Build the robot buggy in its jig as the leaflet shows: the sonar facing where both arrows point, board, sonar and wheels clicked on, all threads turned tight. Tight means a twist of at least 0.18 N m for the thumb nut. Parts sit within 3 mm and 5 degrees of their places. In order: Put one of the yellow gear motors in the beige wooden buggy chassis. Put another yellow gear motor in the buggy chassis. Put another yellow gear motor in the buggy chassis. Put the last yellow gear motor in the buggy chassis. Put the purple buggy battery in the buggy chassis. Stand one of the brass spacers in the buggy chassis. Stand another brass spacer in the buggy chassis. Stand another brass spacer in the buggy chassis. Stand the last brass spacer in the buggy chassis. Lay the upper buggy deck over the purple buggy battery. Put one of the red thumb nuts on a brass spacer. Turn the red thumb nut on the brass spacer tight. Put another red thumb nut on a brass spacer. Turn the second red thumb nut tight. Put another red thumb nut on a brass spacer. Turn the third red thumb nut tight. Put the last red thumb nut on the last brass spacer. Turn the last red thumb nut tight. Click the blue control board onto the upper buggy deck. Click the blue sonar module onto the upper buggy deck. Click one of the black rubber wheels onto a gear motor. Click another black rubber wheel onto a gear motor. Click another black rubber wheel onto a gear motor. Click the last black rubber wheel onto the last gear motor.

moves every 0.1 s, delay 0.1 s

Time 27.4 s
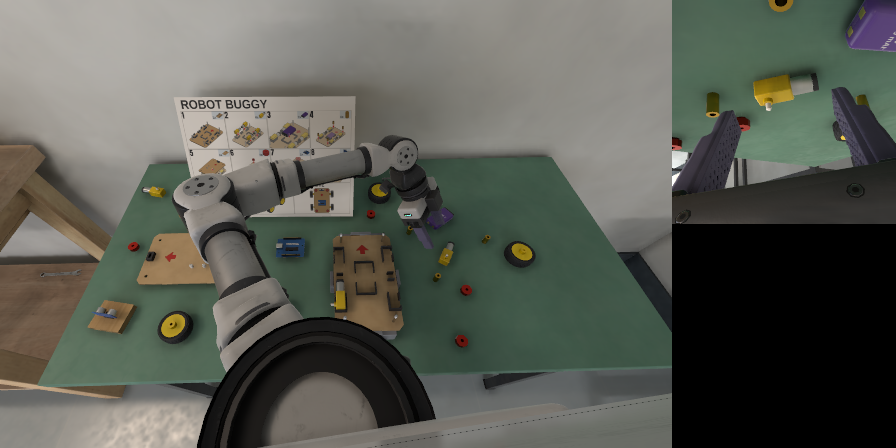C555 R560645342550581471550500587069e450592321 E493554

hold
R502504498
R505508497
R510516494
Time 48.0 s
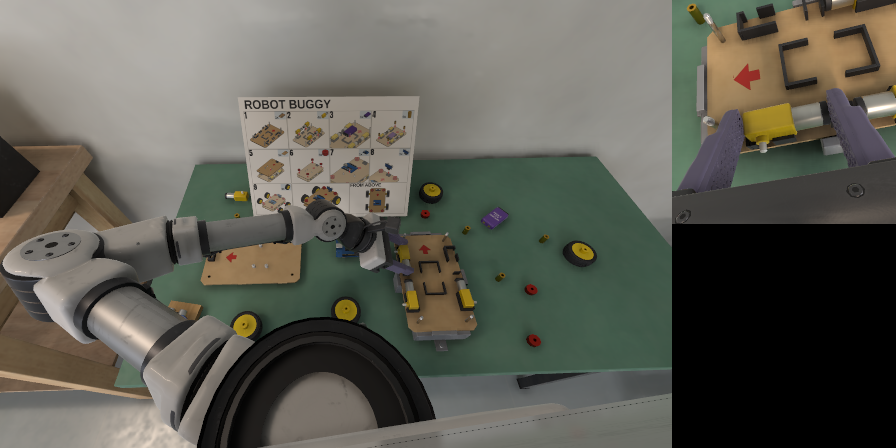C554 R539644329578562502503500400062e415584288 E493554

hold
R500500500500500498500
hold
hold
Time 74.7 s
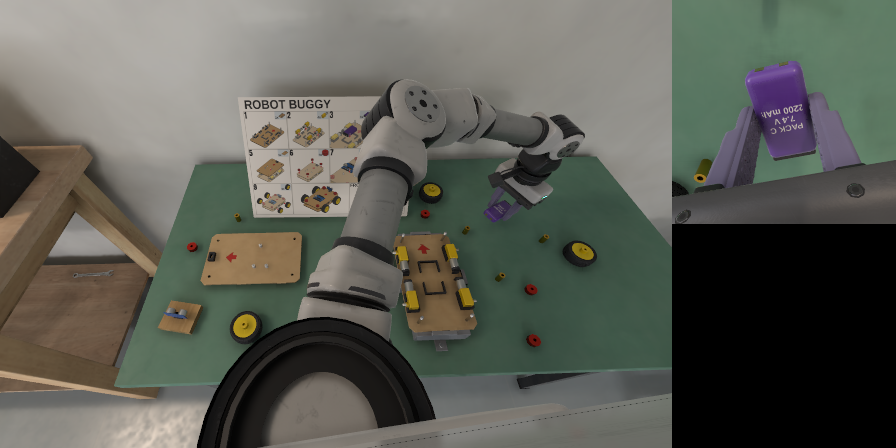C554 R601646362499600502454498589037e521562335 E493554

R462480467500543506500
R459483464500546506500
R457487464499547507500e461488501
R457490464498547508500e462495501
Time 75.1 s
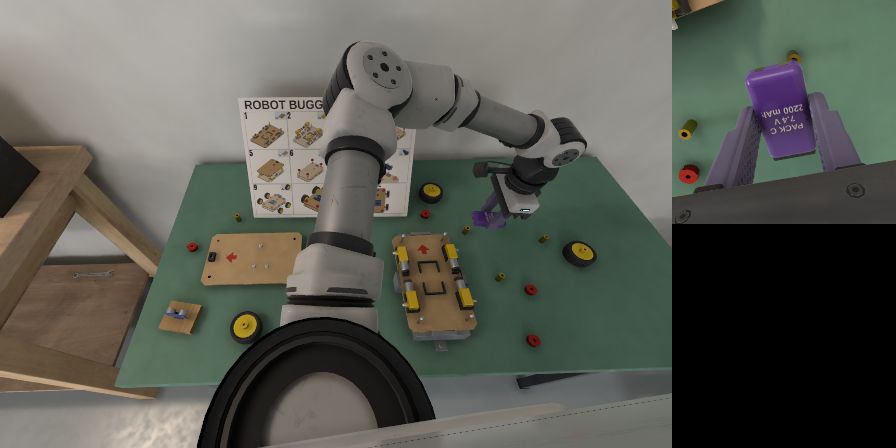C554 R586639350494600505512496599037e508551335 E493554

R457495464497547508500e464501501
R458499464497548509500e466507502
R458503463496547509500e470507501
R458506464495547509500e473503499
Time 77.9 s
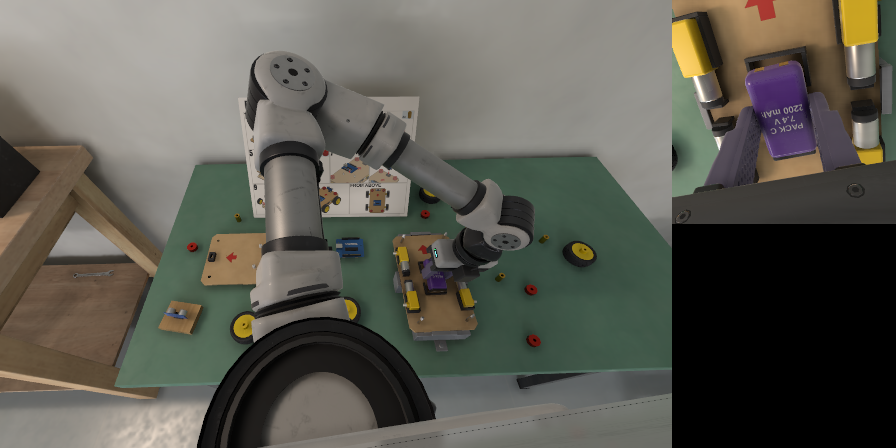C554 R552646319484598510599515507037e482554335 E493554

R499505500494500491500
R499504499495501492500
R500503499495501492500
R500503500496500494500
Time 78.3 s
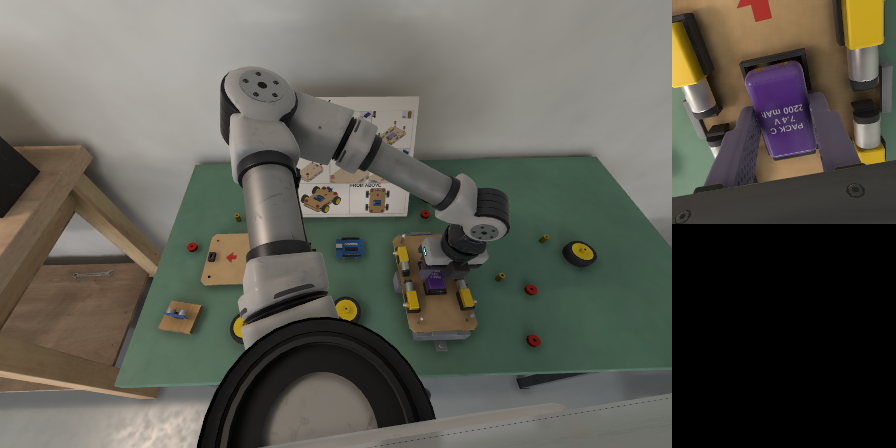C554 R552648319495600503600505505037e473558334 E493554

R500502500497500496500
hold
hold
hold
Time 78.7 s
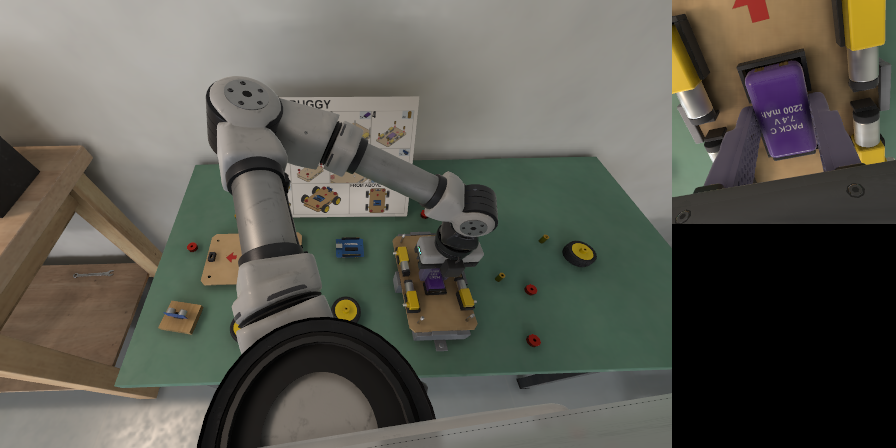C554 R552649319500600500600500505037e468560333 E493554

R500500500500500500510
hold
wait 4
R500498500
R500493500
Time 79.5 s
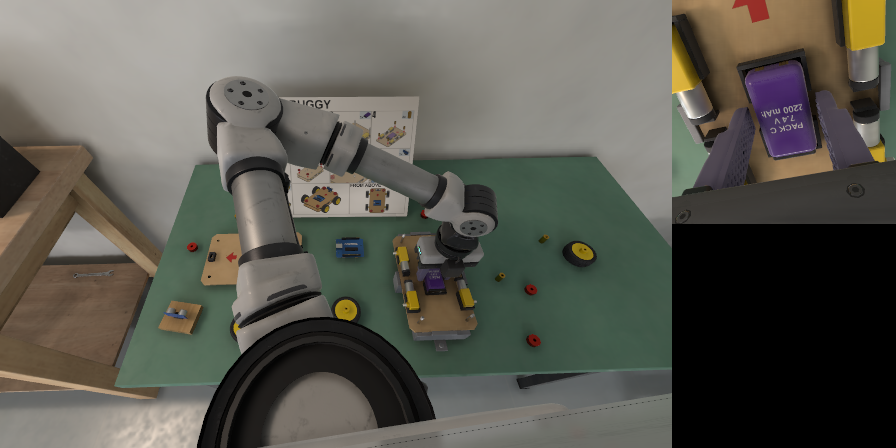C554 R552649319500600500600500505047e468560333 E493554

R501485500
R505476500500501500500
R513472502498504501500
R525476504497508502500
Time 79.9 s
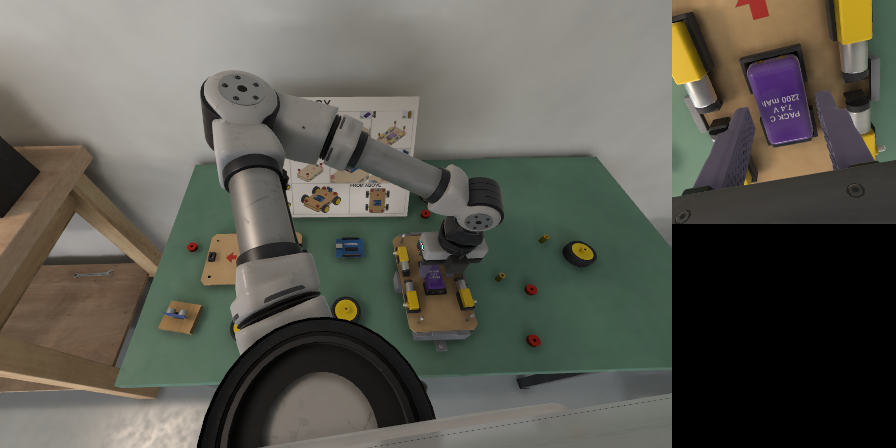C554 R552643319500600500600500505047e468557333 E493554

R538484506495513502500
R549491507493517502500
R556498508492518502500
R559506508492519502500
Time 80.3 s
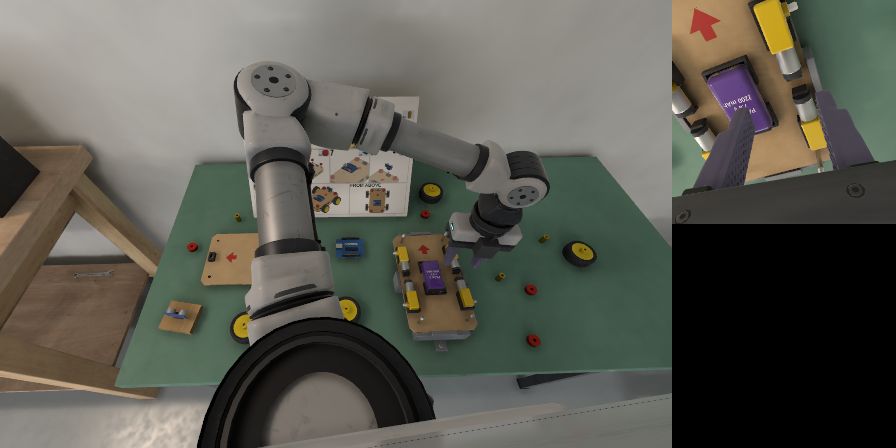C554 R566636322497600493599502488047e480557336 E493554

R556512508492518501500
R550516507493517500500
R539516506495513500500
R527514504497509500500
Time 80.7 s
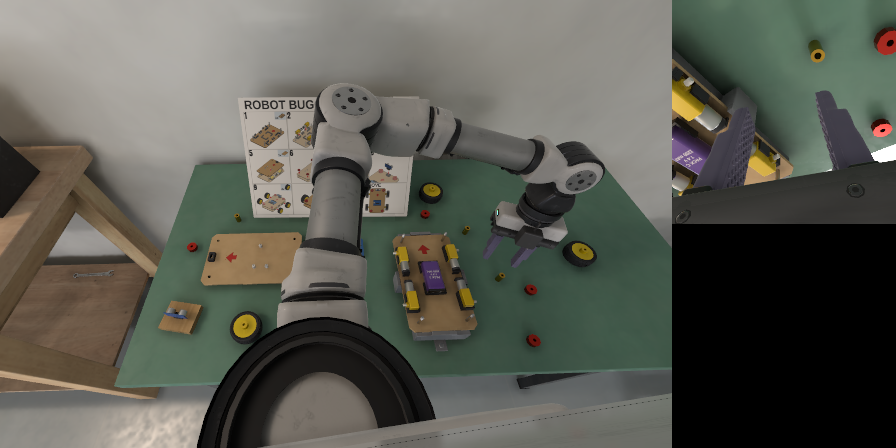C554 R588639324492598483593501464047e504567339 E493554

R515509503498505500500
hold
hold
hold
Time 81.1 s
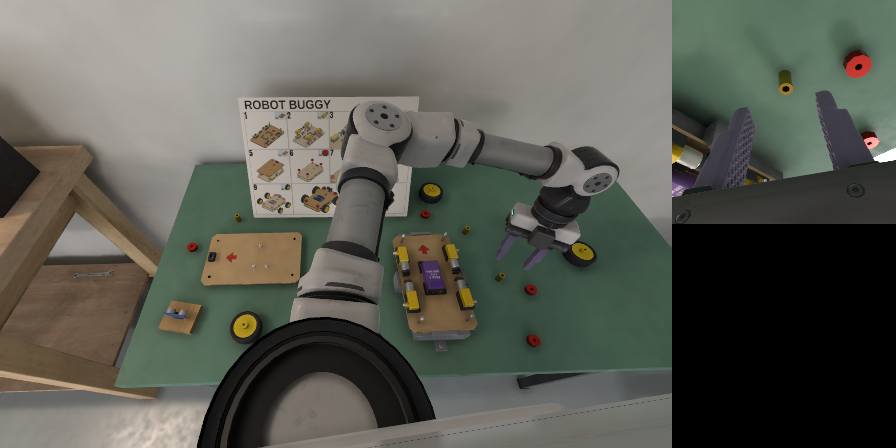C554 R595643326490597480589500455047e513571338 E493554

hold
R500504499500499499477
R500509498
R499517496500500500500
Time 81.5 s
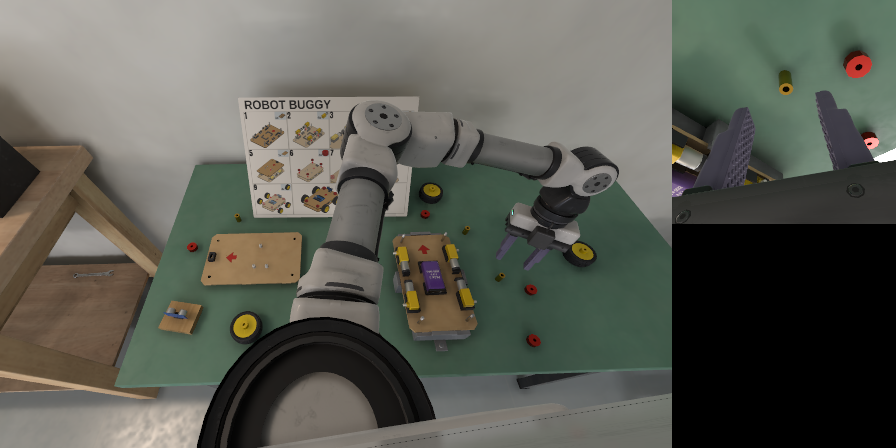C554 R595644326490598480590500456047e512571338 E493554

R498523495
R498526494
R497523495
R499516497
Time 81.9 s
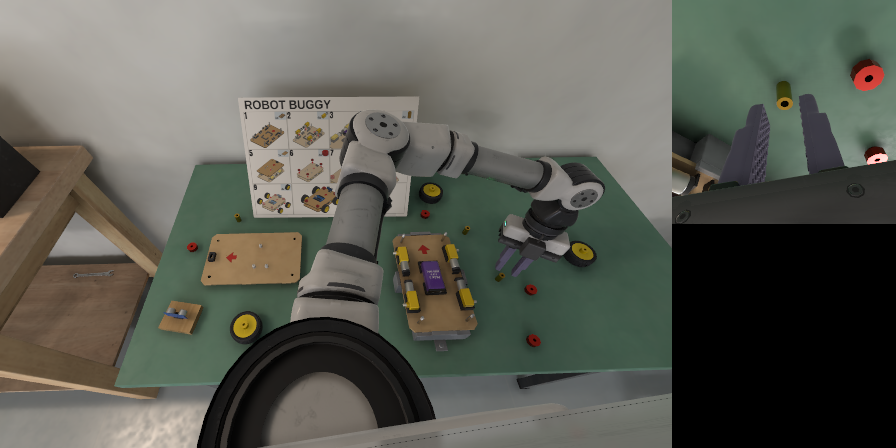C554 R595652324490597480590500456024e513575338 E493554

R499510498
hold
hold
R500500500
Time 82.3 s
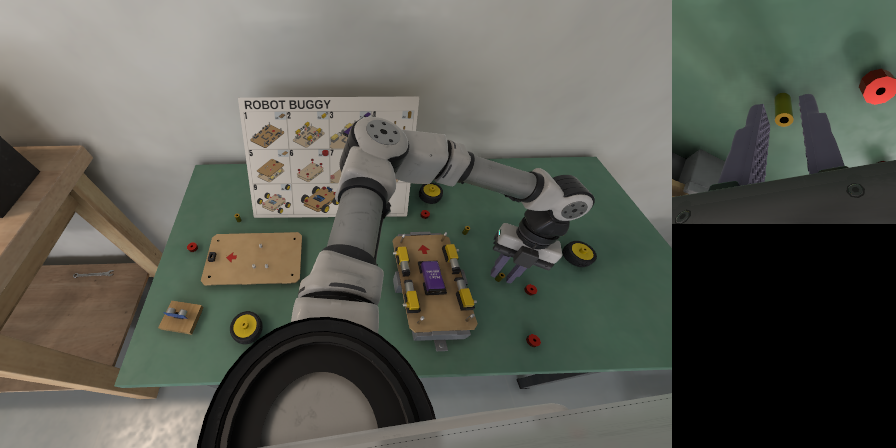C554 R594657323490597480590500456024e513578338 E493554

hold
hold
R500500500501500500476
hold
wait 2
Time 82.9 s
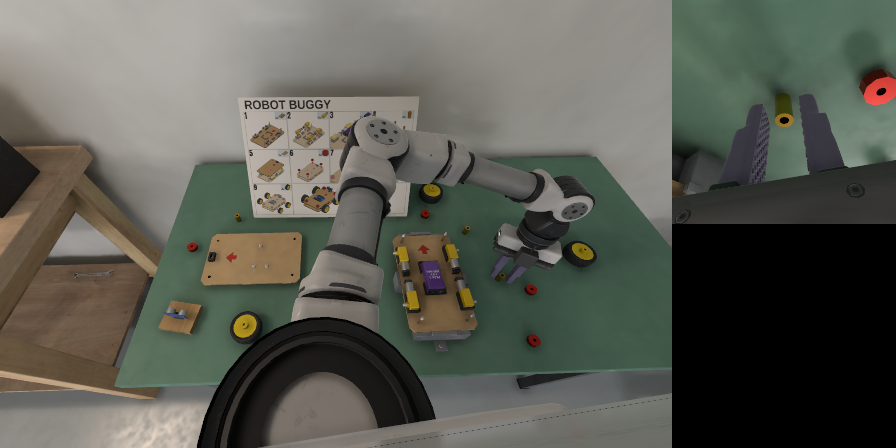C554 R594657323490598481590500456023e513578338 E493554

hold
hold
R500497500
R500493500
R499485500
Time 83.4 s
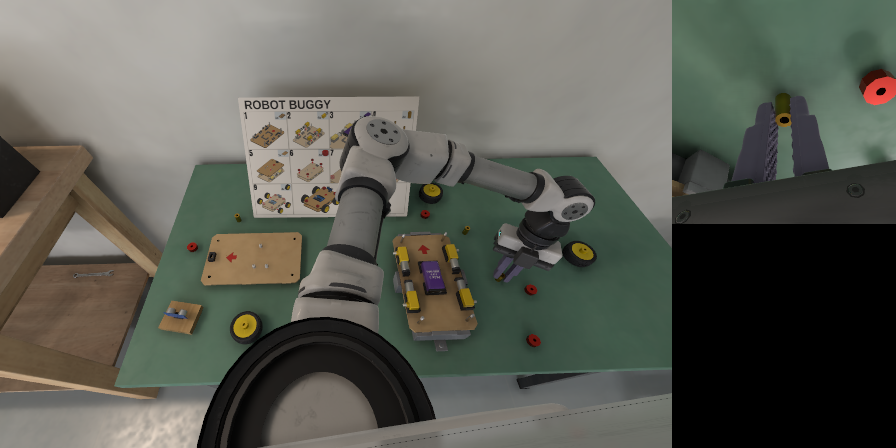C554 R594656323490598481590500456012e513577338 E493554

R498476499
R493470496
R485469492499500500500
R474471486
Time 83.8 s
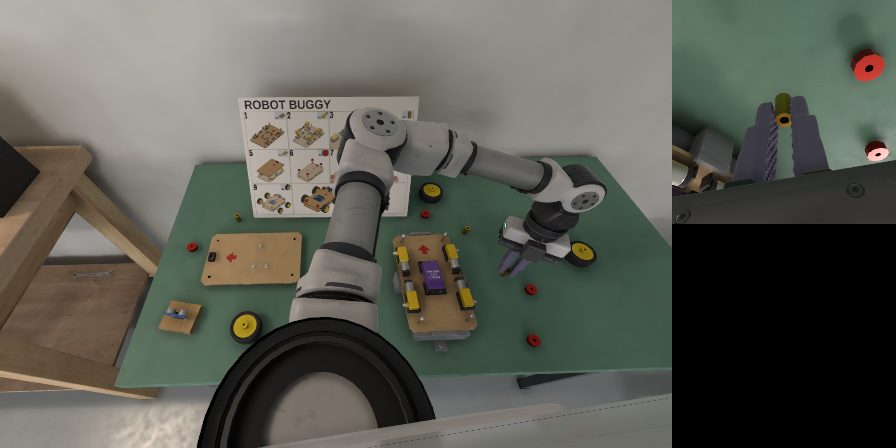C554 R593648322491598481590500456012e511573338 E493554

R463472481
R456475477
R452479475
R450484474
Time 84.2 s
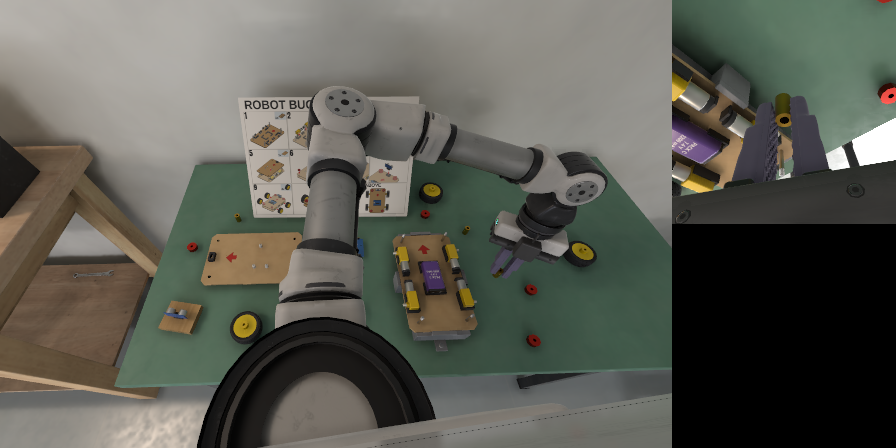C554 R580637315491598481590500456012e497565339 E493554

R449488473e454486493
R449493473499501501500e455488491
R449498473
R452503475
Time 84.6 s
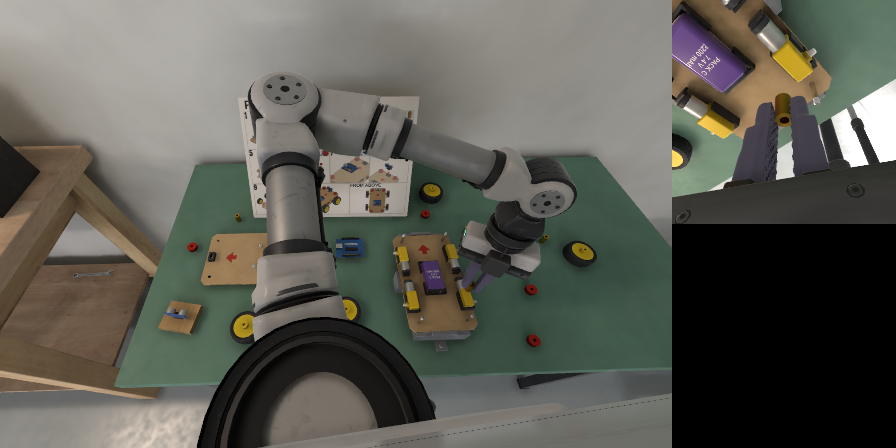C554 R560632305491598481590500456012e479560336 E493554

R458506478
R467507483
R478506488
R488503493
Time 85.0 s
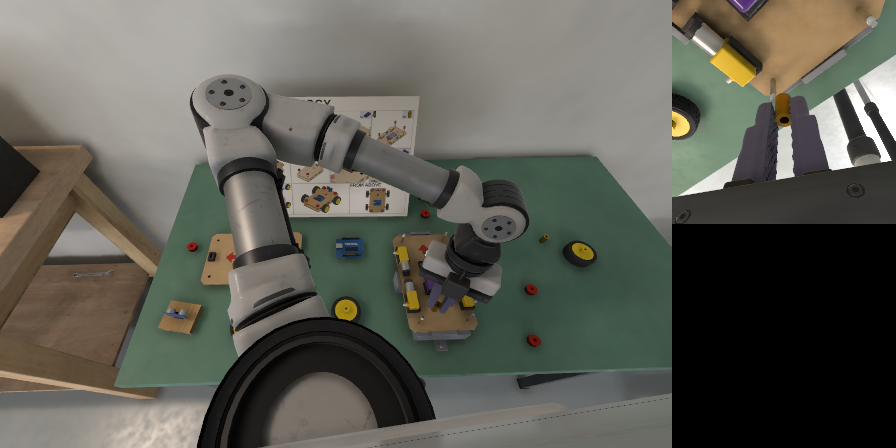C554 R543633296490598481589500455012e464559332 E493554

R495501497
hold
hold
hold
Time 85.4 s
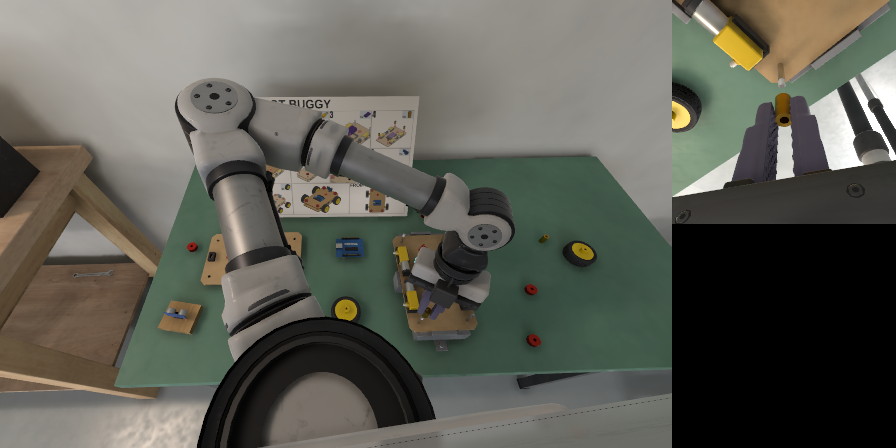C554 R540634294490598481589500455012e461559331 E493554

R500503500
R500505500
R500508500
R501508501501500499500
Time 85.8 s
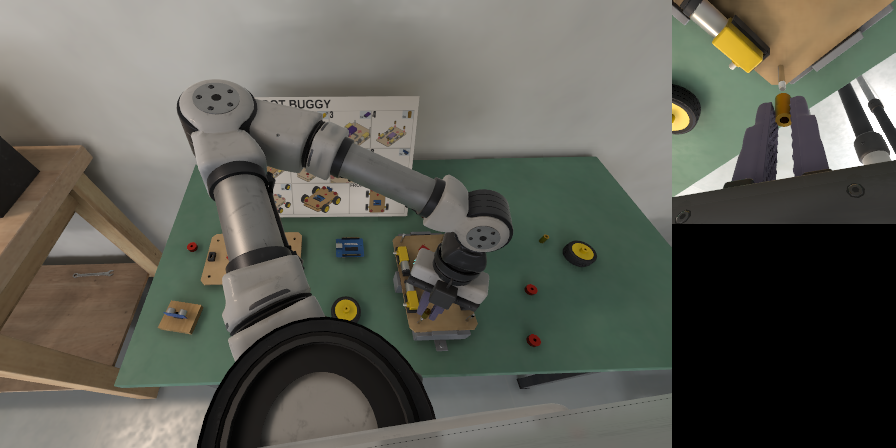C554 R540635294490598481589500455012e461560331 E493554

R500509501
R500508500
R500506500
R500504500
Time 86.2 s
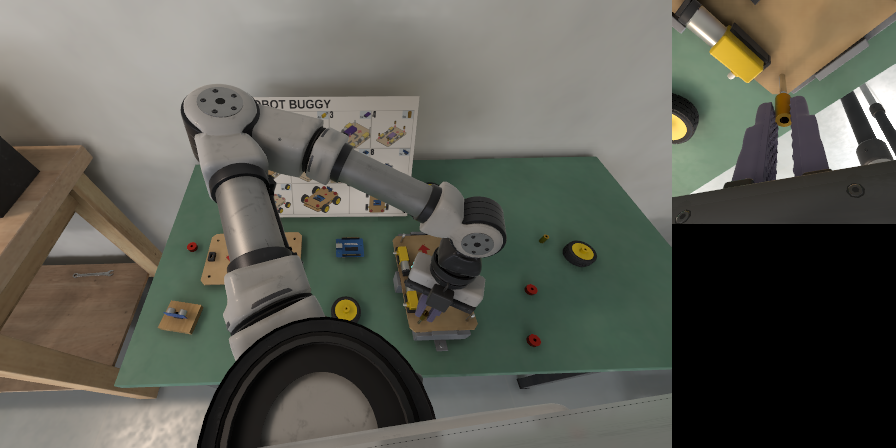C554 R540639295491598481589500455012e461561331 E493554

R500502500
hold
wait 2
R500503500
R500507500
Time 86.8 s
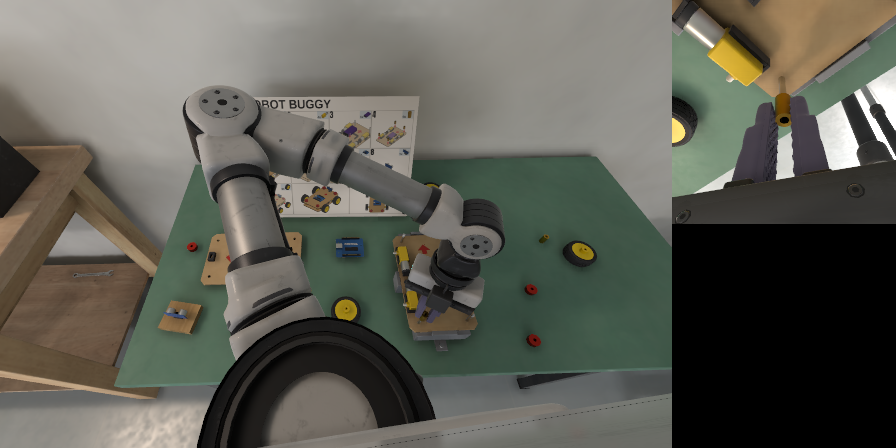C554 R540639295491598481589500455012e462562331 E493554

R500513500
R500516500
R500515500
R500511500
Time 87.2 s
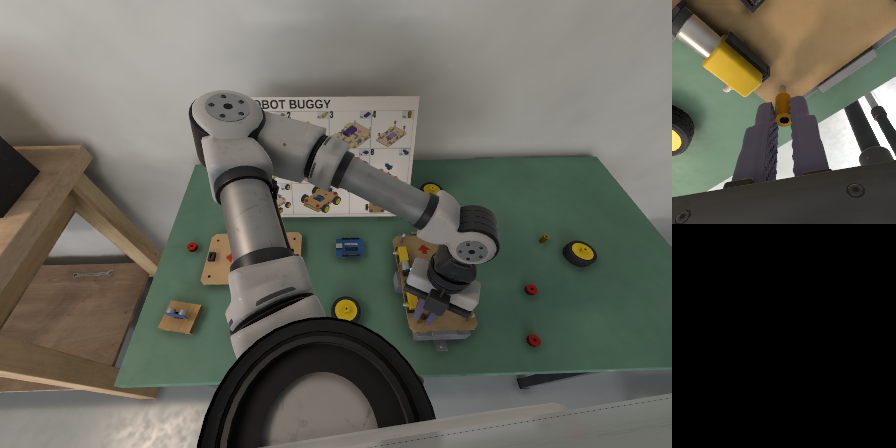C554 R540644295491598481589500455012e462564332 E493554

hold
hold
hold
R500500500500500500510
hold
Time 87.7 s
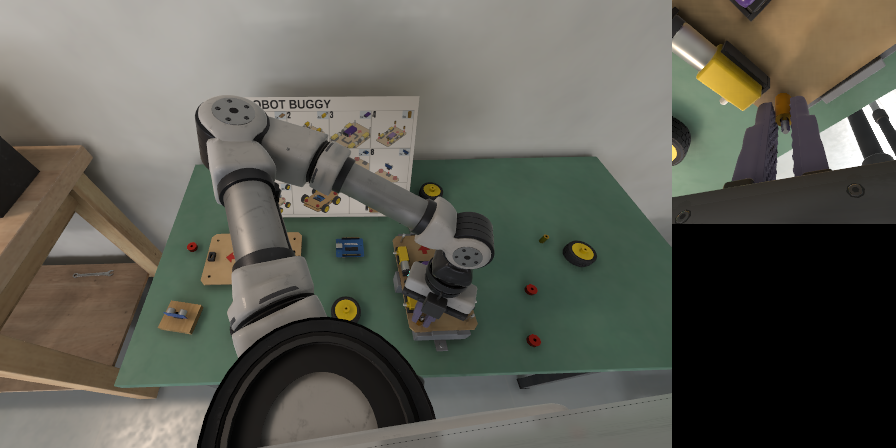C554 R540647295491598481589500455012e463566332 E493554

hold
hold
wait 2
R500499500
R500495500
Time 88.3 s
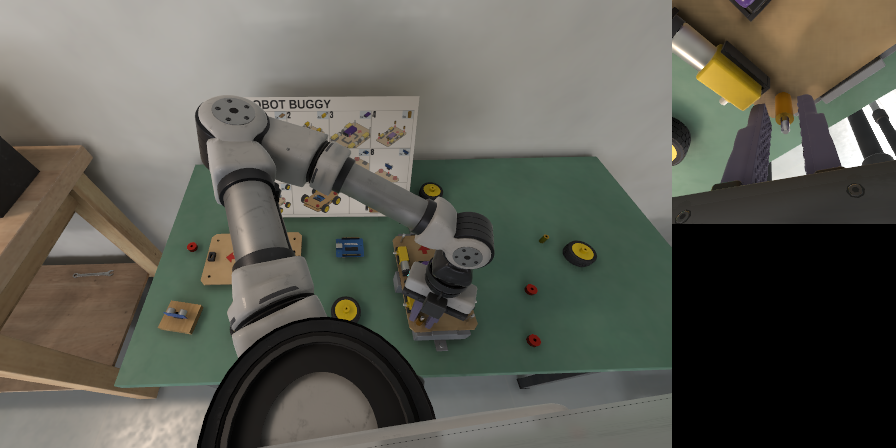C554 R540647295491598481589500455022e463566332 E493554

R500489500
R500480500
R502472502
R506470508501502499500
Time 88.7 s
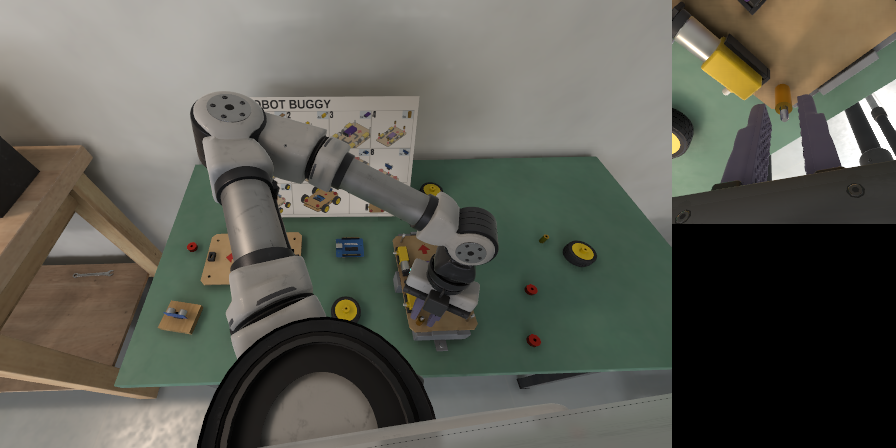C554 R540643295491598481589500455022e462564332 E493554

R512473517501504499500
R519480528502507498500
R526485538502509497500
R531491545503511496500
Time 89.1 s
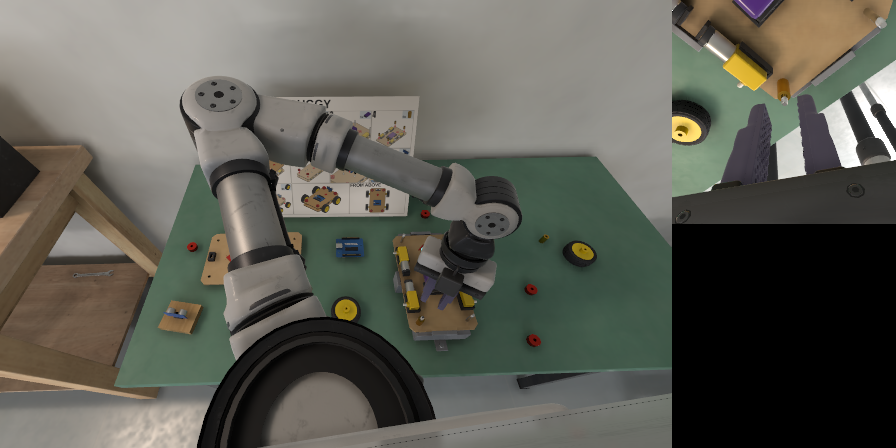C554 R545632301492598483587499451022e463559331 E493554

R534494548503512496500
R534499549504513497500
R535503550505512497500
R535508550505512496500
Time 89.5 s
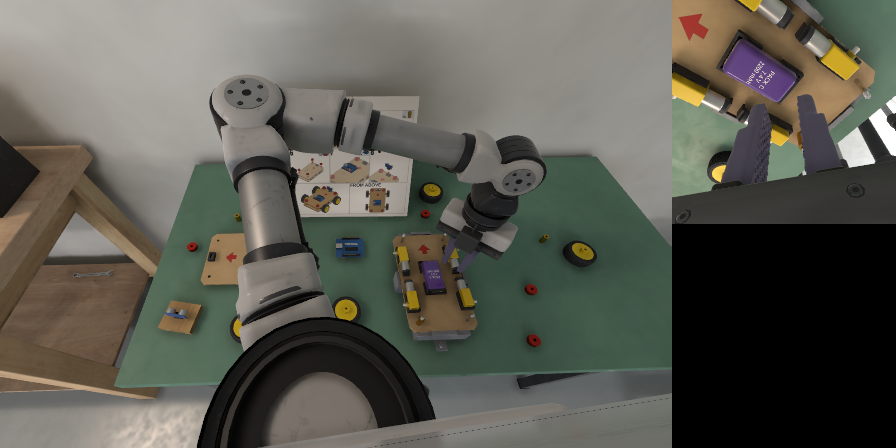C554 R557629319494599488578497437022e472560335 E493554

R535512550505512496500
R534517550505513497500
R534521549505513497500
R531522545505511497500
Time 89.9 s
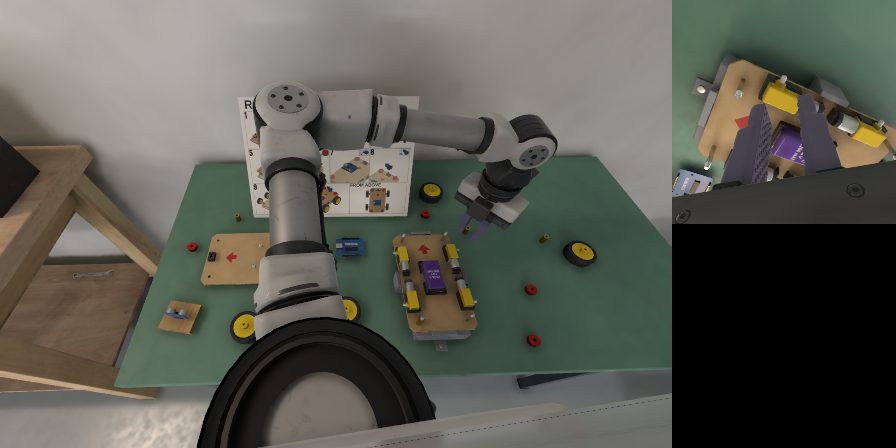C554 R571633339497600494566497425022e483565338 E493554

R526521539504509498500
R519517528503507498500
R512512518503505499500
R505507508
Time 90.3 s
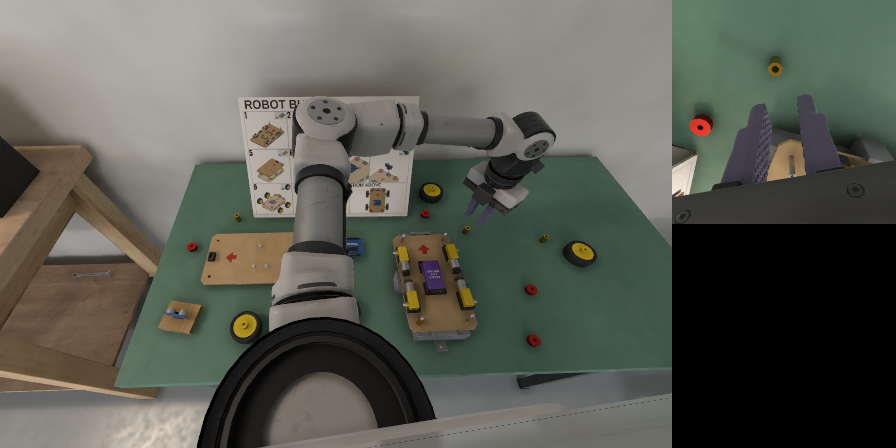C554 R582641354499600498555499417022e494571339 E493554

R502502502
hold
hold
hold
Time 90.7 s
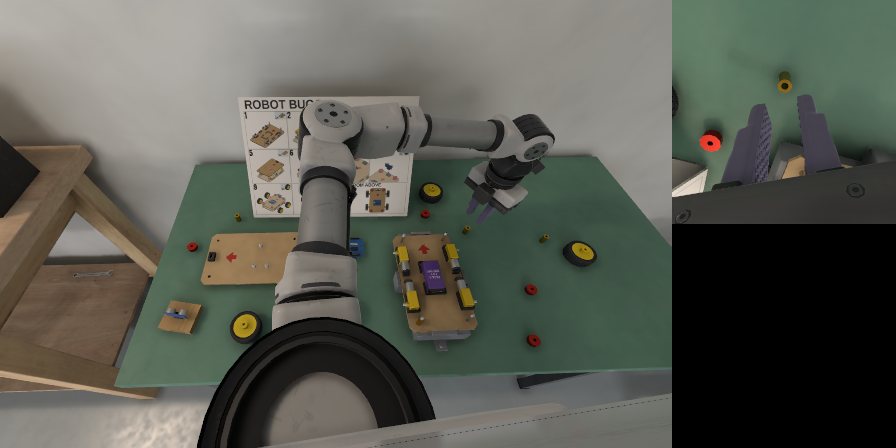C554 R583643356500600500554500416022e496571339 E493554

R500504500500500500503
R500510500
R501519500
R501525500
R500526499
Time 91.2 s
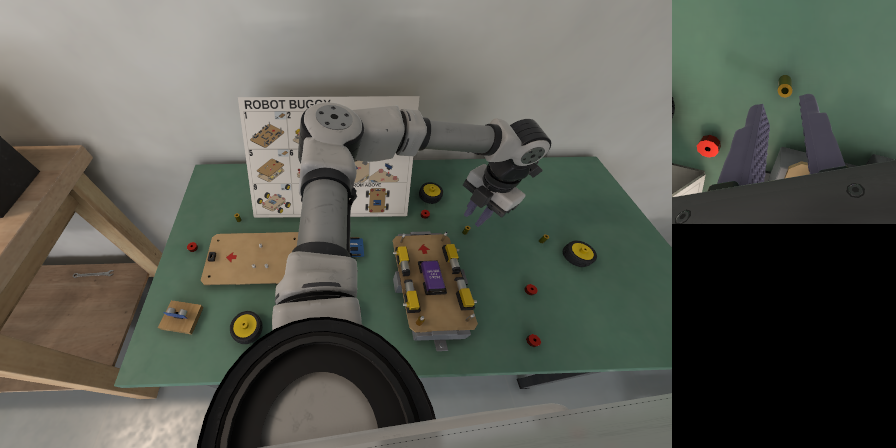C554 R583646356500600500554500416025e496573339 E493554

R500523500
R499516500
R500510500
R500504500
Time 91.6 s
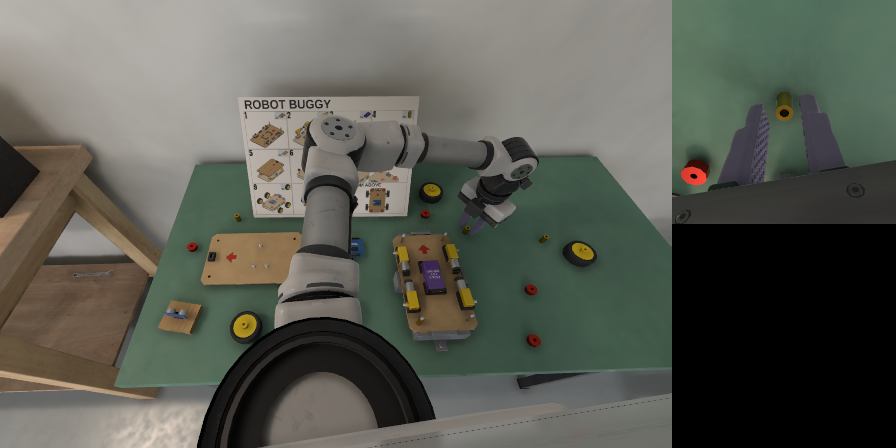C554 R583655356500600500554500416025e497578340 E493554

hold
hold
hold
R500500500500500500475
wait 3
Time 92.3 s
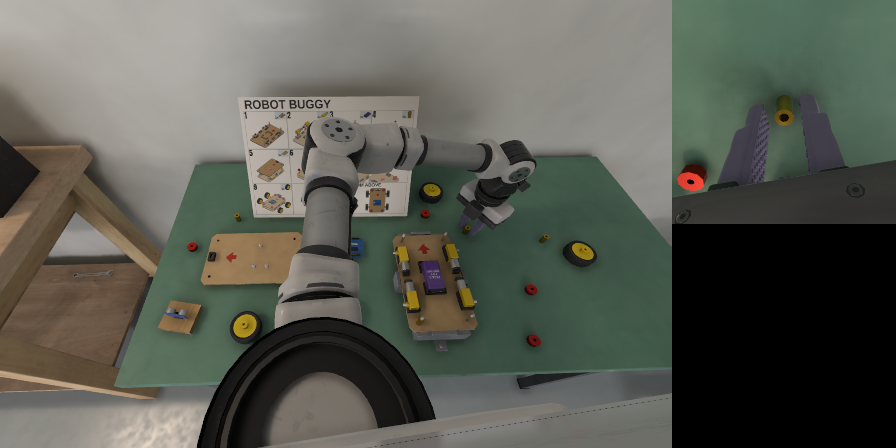C554 R583656356500600500554500416025e497579340 E493554

hold
hold
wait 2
R500497500
R500493500
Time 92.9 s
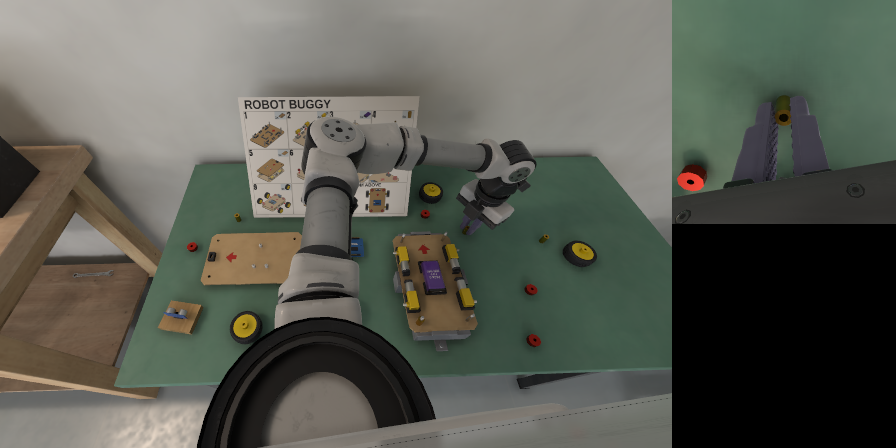C554 R583656356500600500554500416012e497579340 E493554

R500485500
R499476499
R494469497
R487467493
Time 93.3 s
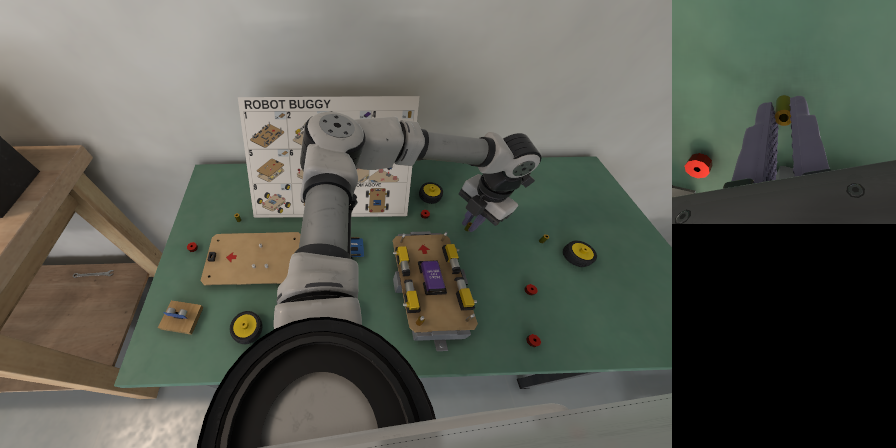C554 R583651356500600500554500416012e496576339 E493554

R478467488
R469471482499499500500
R465477479
R466485480
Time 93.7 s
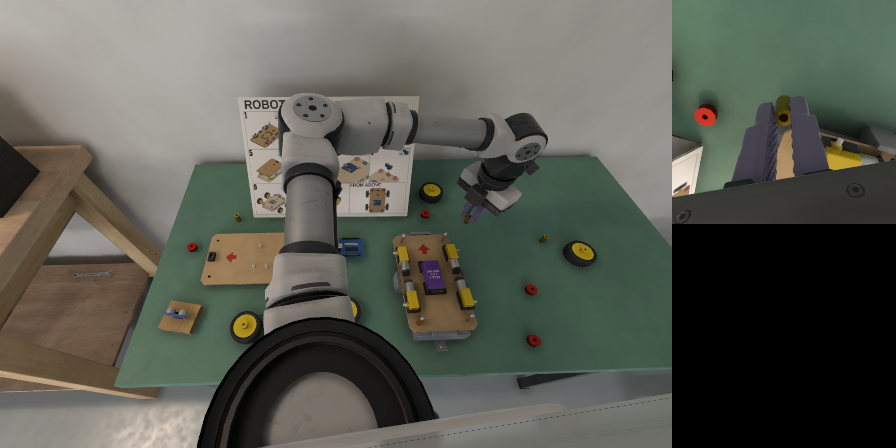C554 R575638352500600501554500416012e487568339 E493554

R472493484
R481498489
R489500494
R496500497
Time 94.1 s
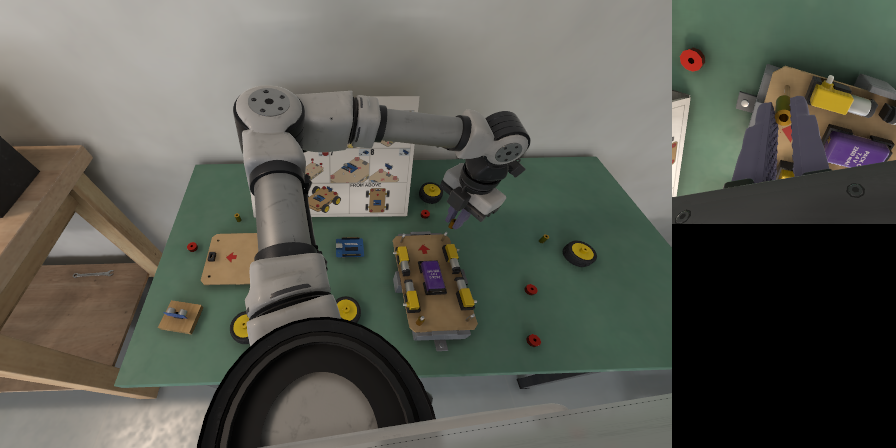C554 R564634345500600500554500416012e475565336 E493554

hold
hold
hold
R500502500
R500505500
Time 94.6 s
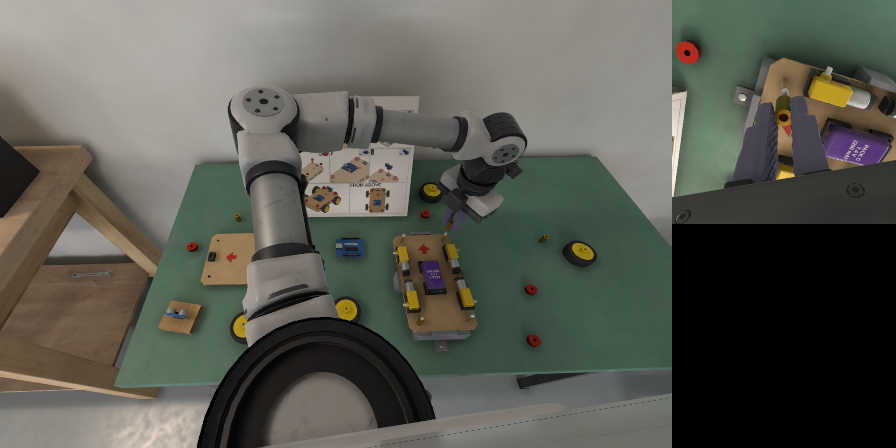C554 R563634344500600500554500416012e474564336 E493554

R500508500
R500509500
R500509500
R500508500
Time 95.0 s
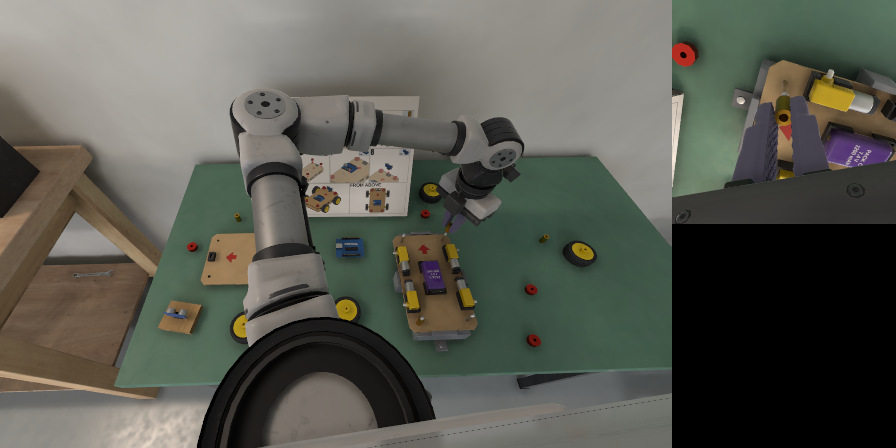C554 R563637344500600500554500416012e474566336 E493554

R500506500
R500505500
hold
hold
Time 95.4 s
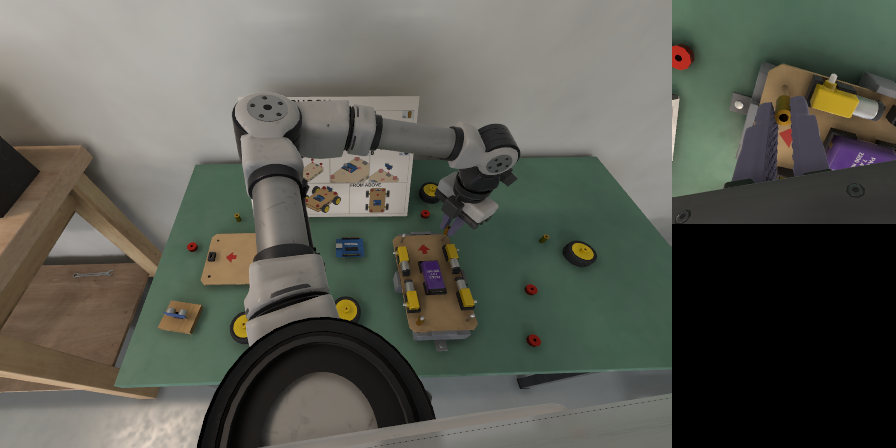C554 R563639344500600500554500416012e474567336 E493554

hold
R500503500
R500507500
R500513500
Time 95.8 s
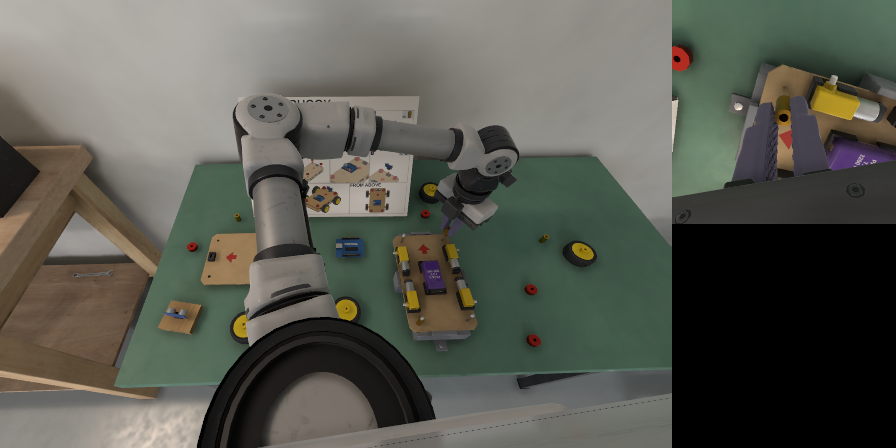C554 R563640344500600500554500416012e474567336 E493554

R500519500
R500521500
R500511500
hold
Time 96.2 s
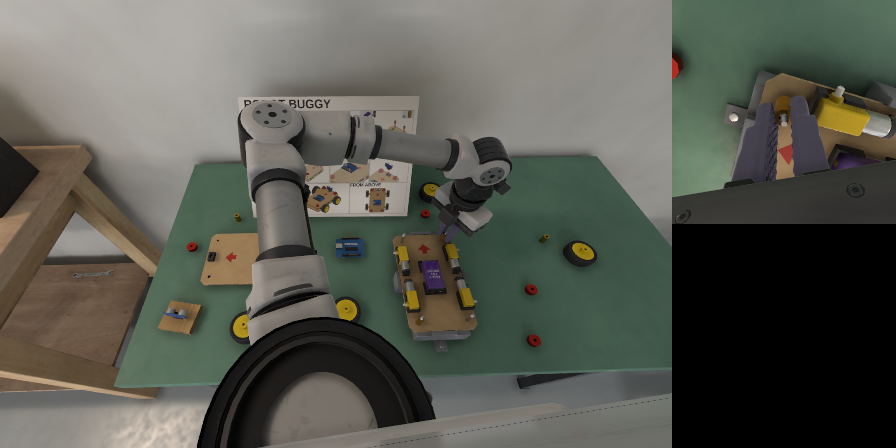C555 R563646344500600500554500416012e475570336 E493554

R500502500
hold
hold
R500500500500500500510
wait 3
